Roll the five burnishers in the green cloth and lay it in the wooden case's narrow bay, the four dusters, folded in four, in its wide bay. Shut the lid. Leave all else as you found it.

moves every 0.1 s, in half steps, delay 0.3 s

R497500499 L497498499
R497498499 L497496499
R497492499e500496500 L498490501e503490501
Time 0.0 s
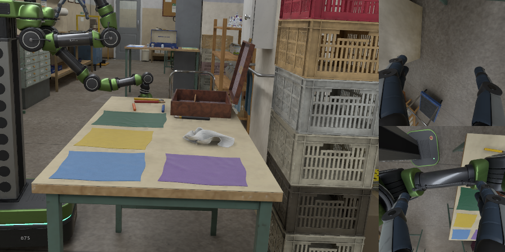C514 R353500781500600500599500516126t500425646i512574647m488574647e398524790 L448648903547588507413548486126t500575645i512426647m488426647e352599888

R497484499e500488500 L498484501e504482501
R496474499e500480500 L498474501e504472501
R496466499e500470500 L497466499e504462501
R498458501e500462500 L497456499e504454501
R498450501e500454500 L499448498e504446501
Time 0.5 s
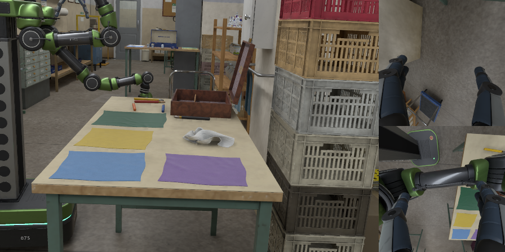C514 R353498781500600500599500516126t500425646i512574647m488574647e398522790 L448646904547588507413548486126t500575645i512426647m488426647e352597888

R498442501e500446500 L499440498e504442501
R497432499e500438500 L498432501e504440501
R497432499e499438498 L498432501e504440501
R497438499e499444498 L498436501e504442501
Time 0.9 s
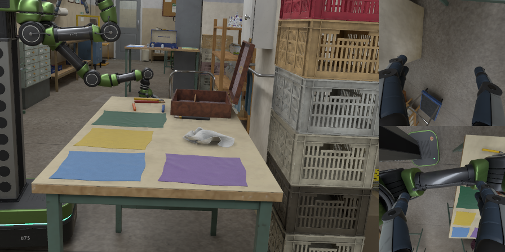C514 R353490781500600500599500516126t500425646i512574647m488574647e398515790 L448638903547588507413548486126t500575645i512426647m488426647e352590888

R497444499e500448500 L498442501e504444501
R497448499e500452500 L497448499e503444501
R497444499e500448500 L497444499e503442501
R496446499e500450500 L497444499e503440501
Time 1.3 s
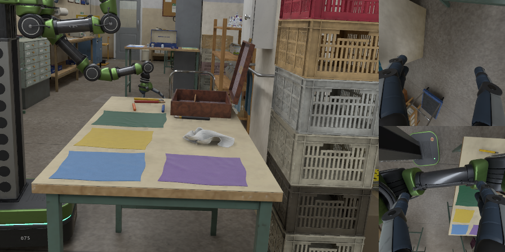C514 R353480781500600500599500516126t500425646i512574647m488574647e398505790 L448628903547588507413548486126t500575645i512426647m488426647e352581888

R496444499e500448500 L497442499e504440501
R496442499e500448500 L498440501e504440501
R497444499e500448500 L498442501e504440501
R497444499e500450500 L500444500e504440501
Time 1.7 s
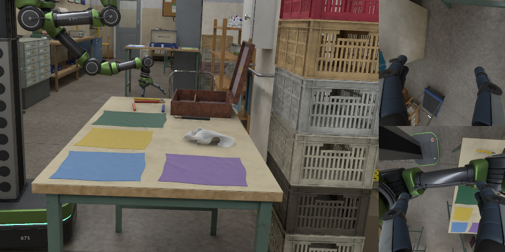C514 R353471781500600500599500516126t500425646i512574647m488574647e398496790 L448619903547588507413548486126t500575645i512426647m488426647e352572888

R497446499e500452500 L497446499e504442501
R497444499e500448500 L497442499e504442501
R497444499e500448500 L497442499e503442501
R496444499e500448500 L497442499e504440501
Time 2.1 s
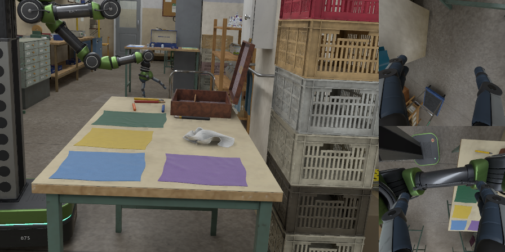C514 R353462781500600500599500516126t500425646i512574647m488574647e398487790 L448610904547588507413548486126t500575645i512426647m488426647e352563888

R496446499e500450500 L498444501e504440501
R496446501e500450500 L498446501e504440501
R498444501e500448500 L498442501e504440501
R498442501e500448500 L497442499e504440501
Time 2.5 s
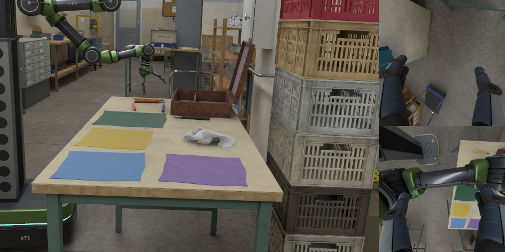C514 R353453781500600500599500516126t500425646i512574647m488574647e398478790 L448601903547588507413548486126t500575645i512426647m488426647e352554888

R497440499e500446500 L497440499e504440501
R497442499e501448497 L497442499e504440501
R497442499e501448497 L497440499e504440501
R497446499e502450499 L497442499e504440501
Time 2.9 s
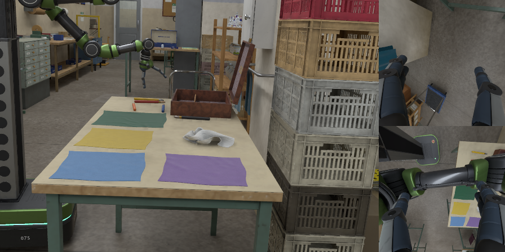C514 R353444781500600500599500516126t500425646i512574647m488574647e398469790 L448592904547588507413548486126t500575645i512426647m488426647e352545888

R496444499e500450500 L497442499e504440501
R496444499e500448500 L498444501e504440501
R496444499e500448500 L498444501e504440501
R497444499e500450500 L498444501e504440501
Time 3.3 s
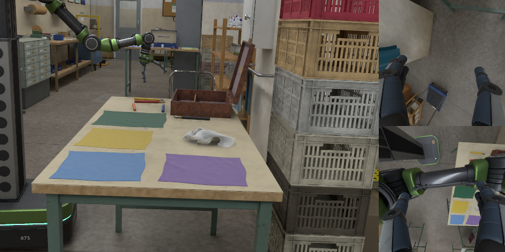C514 R353435781500600500599500516126t500425646i512574647m488574647e398460790 L448583903547588507413548486126t500575645i512426647m488426647e352536888

R497444499e500450500 L497442499e504440501
R497444499e500448500 L497442499e504440501
R497444499e500450500 L497442499e504440501
R496444499e500450500 L497444499e504440501
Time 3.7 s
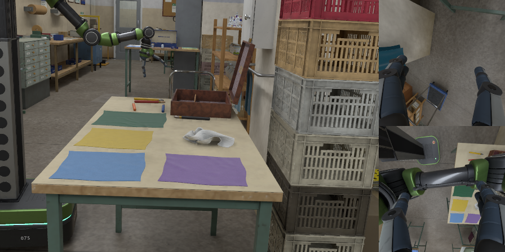C514 R353426781500600500599500516126t500425646i512574647m488574647e398451790 L448574904547588507413548486126t500575645i512426647m488426647e352527888

R496444499e500450500 L497444499e504440501
R496444499e500450500 L497444499e504440501
R497448499e502452499 L497446499e504440501
R497454499e502458499 L498452501e503440501
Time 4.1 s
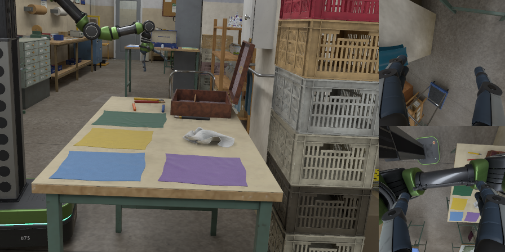C514 R353417781500600500599500516126t500425646i512574647m488574647e398442790 L448565903547588507413548486126t500575645i512426647m488426647e352518888

R497462499e502466499 L498460501e503448501
R497470499e502476499 L497468499e503460501
R497480499 L497478499e504474501
hold
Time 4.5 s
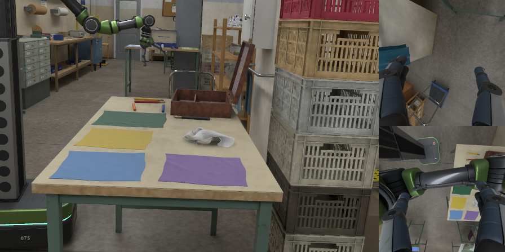C514 R353410781500600500599500516126t500425646i512574647m488574647e398434790 L448558903547588507413548486126t500575645i512426647m488426647e352510888

hold
R496496499
hold
hold
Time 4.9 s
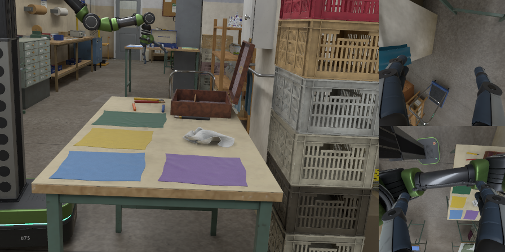C514 R353407781500600500599500516126t500425646i512574647m488574647e398432790 L448555903547588507413548486126t500575645i512426647m488426647e352507888

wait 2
R498498501
R499500503501500502500
R499502504500500506500
R500504506499502511500
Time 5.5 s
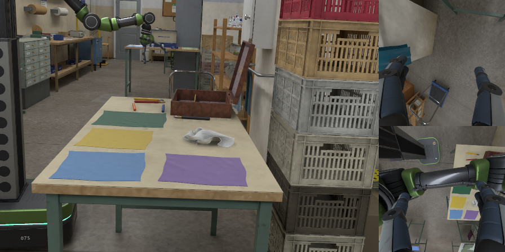C514 R353407781500600500599500516126t500425646i512574647m488574647e398432790 L448555903547588507413548486126t500575645i512426647m488426647e352507888

R503506508498502513500
R503508509500502517500
R505510513499502522500
R505512515498504524500
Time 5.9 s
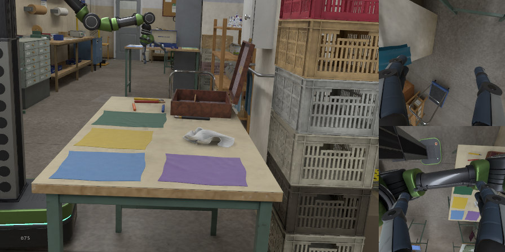C514 R353408782495600500599505515126t500425646i512574647m488574647e398435790 L448555903547588507413548486126t500575645i512426647m488426647e352507888

R508514518497504528500
R510514522498506530500
R511516526497506535500
R514520527497506539500
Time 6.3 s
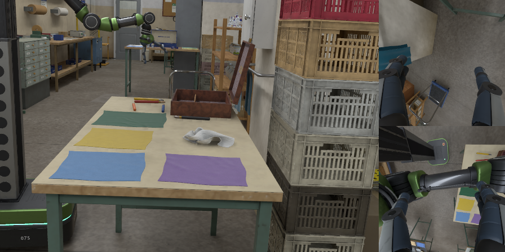C514 R355410784482598499597518514126t500425646i512574647m488574647e397442791 L448555903547588507413548486126t500575645i512426647m488426647e352507888

R515522531495506542500
R518526534495508546500
R519528538493510549500
R522532541492510551500
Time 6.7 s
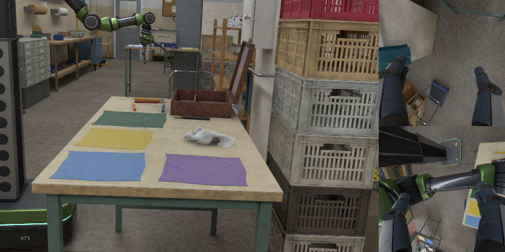C514 R357413789462592498592538510126t500425646i512574647m488574647e396453792 L448555903547588507413548486126t500575645i512426647m488426647e352507888

R526536544493512553500
R527540548491512554500
R530546551488514557500
R531552555487514560500
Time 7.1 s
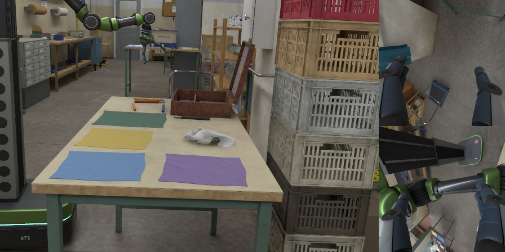C514 R360417795438578497578562503126t500425646i512574647m488574647e392469792 L448555903547588507413548486126t500575645i512426647m488426647e352507888

R533560559485516562500
R533570560483518563500
R535580564480518564500
R535590566478518565500
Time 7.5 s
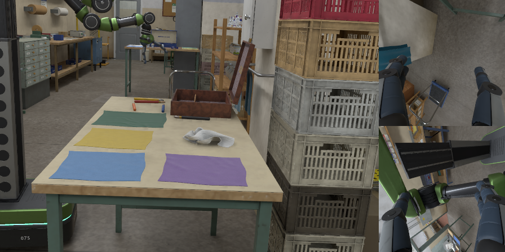C514 R365425804415553499553584493126t500425646i512574647m488574647e383486792 L448555903547588507413548486126t500575645i512426647m488426647e352507888

R532602567477520567500
R528616569472520567500
R523630568470520567500
R517642568466520567500
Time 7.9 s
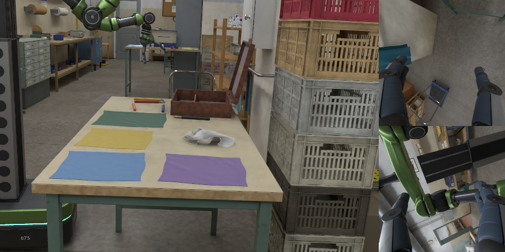C514 R371438815402519504518596479126t500425646i512574647m488574647e370504790 L448555903547588507413548486126t500575645i512426647m488426647e352507888

R507656565464520567500
R499668564462522568500
R490678563458524569500
R490682569456528576500
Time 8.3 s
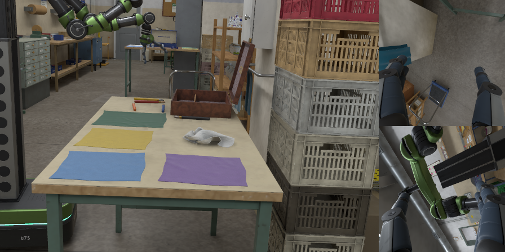C514 R375459826403482514478590463126t500425646i512574647m488574647e350519785 L448555903547588507413548486126t500575645i512426647m488426647e352507888

R504676579456538583500
R534652586459550584500
R567618585463558578500
R599586578467562570500
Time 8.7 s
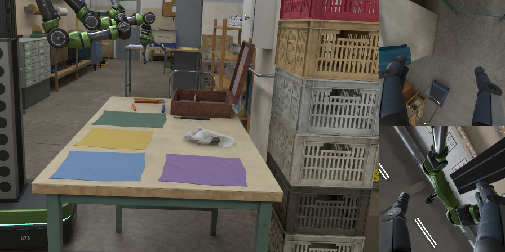C514 R375486838421449535438562451126t500425646i512574647m488574647e327529777 L448555903547588507413548486126t500575645i512426647m488426647e352507888

R619568569469562564500
R628564560468562560500
R628570551465558558500
R617582545463554557500
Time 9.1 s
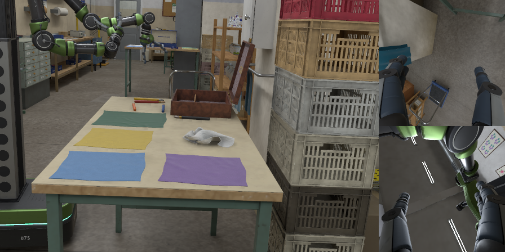C514 R389503852463434565407521469126t500425646i512574647m488574647e316531773 L448555903547588507413548486126t500575645i512426647m488426647e352507888

R600596540458548557500 L496498499
R578608537453542554500
R557616536447538550500
R534620533443534545500
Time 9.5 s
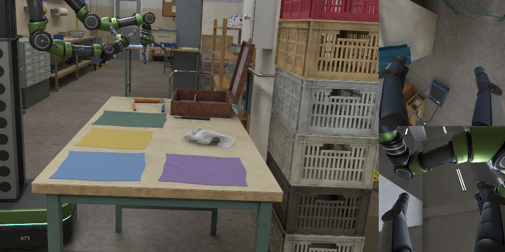C514 R410517860506444583401487498126t500425646i512574647m488574647e314532773 L448555903547588507413548486126t500575645i512426647m488426647e352507888

R515622525440530540500
R499622515438528536500
R487614505436528530500
R485602493434528525500
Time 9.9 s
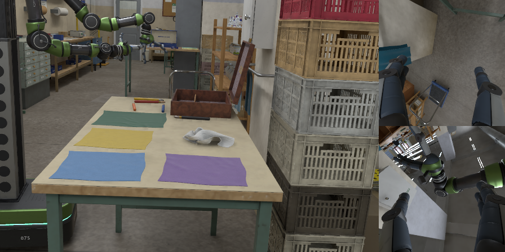C514 R418537866534475591410465524126t500425646i512574647m488574647e311532772 L448555904547588507413548486126t500575645i512426647m488426647e352507888

R490588478435530520500
R500574464436530518500
R509564452438532517500
R519552443443532518500
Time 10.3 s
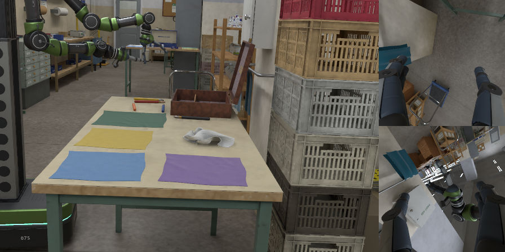C514 R417555865549514586421464550126t500425646i512574647m488574647e309532772 L448555904547588507413548486126t500575645i512426647m488426647e352507888

R524544439444532521500
R524538435446532523500
R522532433450530526500
R520526434453528529500
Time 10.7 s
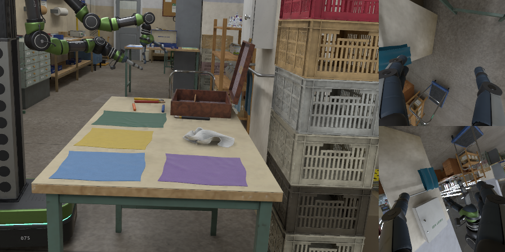C514 R420566857559545567435477572126t500425646i512574647m488574647e311532774 L448555904547588507413548486126t500575645i512426647m488426647e352507888

R517520437458528531500
R511514439461526534500
R504508444465524535500
R498502450467520534500
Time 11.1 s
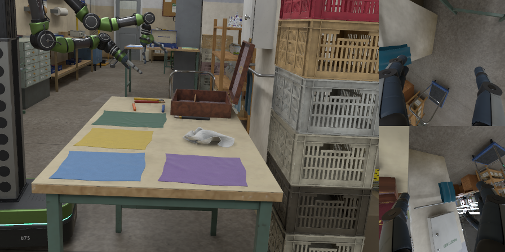C514 R423571846559569542450490586126t500425646i512574647m488574647e317531779 L448555904547588507413548486126t500575645i512426647m488426647e352507888

R493498456472518535500
R489496462476516534500
R486492467479514532500
R484490472483512529500
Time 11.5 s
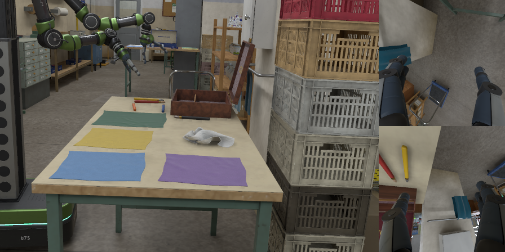C514 R424573837548585522462498593126t500425646i512574647m488574647e324529785 L448555904547588507413548486126t500575645i512426647m488426647e352507888

R483488474484510527500
R484488478487508524500
R485488482491508522500
R487488486492506520500
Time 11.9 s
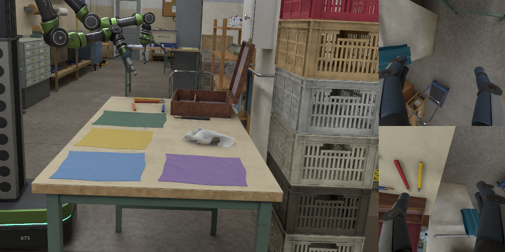C514 R421572832534594509469502595126t500425646i512574647m488574647e330527788 L448555904547588507413548486126t500575645i512426647m488426647e352507888

R488490489494506515500
R491492492495504510500
R492494494
hold
